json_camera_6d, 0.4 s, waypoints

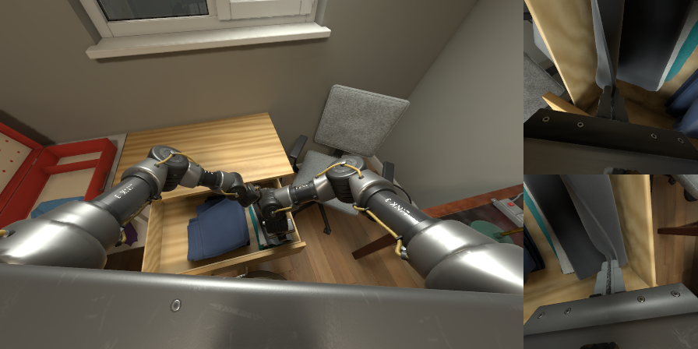R 90 261 774, 19 47 86, 95 -30 -5, 4. L 16 109 878, 34 13 93, -91 28 30, 3. Base. Head 3 54. Camera 890, 0 -58 -81
{"right": {"position": [0.090, 0.261, 0.774], "rotation": [-0.234, -0.829, 0.508, 0.954, -0.297, -0.045], "gripper": 0.004}, "left": {"position": [0.016, 0.109, 0.878], "rotation": [0.219, 0.953, -0.211, -0.915, 0.276, 0.296], "gripper": 0.003}, "base": [0.000, 0.000, 0.000], "head": [0.052, 0.948]}

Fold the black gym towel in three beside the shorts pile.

{"right": {"position": [0.077, 0.269, 0.781], "rotation": [-0.236, -0.829, 0.507, 0.942, -0.323, -0.090], "gripper": 0.000}, "left": {"position": [-0.002, 0.124, 0.890], "rotation": [0.215, 0.957, -0.194, -0.920, 0.266, 0.289], "gripper": 0.000}, "base": [0.000, 0.000, 0.000], "head": [0.049, 0.950]}
